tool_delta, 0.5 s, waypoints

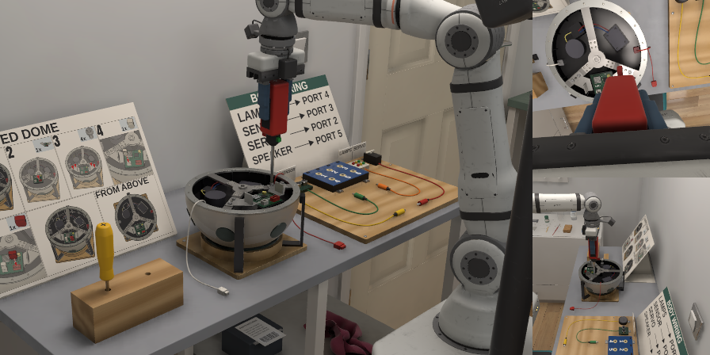R 30 497 1545, -1 100 0, 77 0 64, 42. Base. Camera 795, 1 38 92, 100 -3 0

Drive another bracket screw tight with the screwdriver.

R500500505499499500490 B500500500
